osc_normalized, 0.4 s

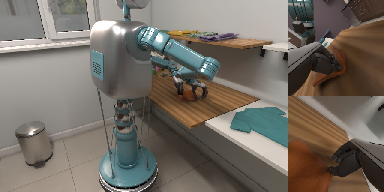R 443 -270 807, 13 -4 -99, 83 -54 13, 25, tips 15 27 124, 21 66 125, 4 67 125. L 394 -131 795, -7 -30 -95, 32 89 -31, 0, tips 10 -52 120, 20 -39 121, 6 -56 128. Base. Camera -500 -982 1328, 51 75 -41, 82 -57 -2

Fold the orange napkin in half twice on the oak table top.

[0.046, -0.058, -0.004, -0.004, -0.005, 0.001, 0.49, 0.000, 0.000, 0.000, 0.000, 0.000, 0.000, 0.000, 0.000, 0.000, 0.000, 0.000, 0.000, 0.000, 0.000, 0.000, 1.00, 0.000, 0.000, 0.000, 0.000, 0.000, 0.000, 0.000, 0.000, 0.000, 0.000, 0.000, 0.000]
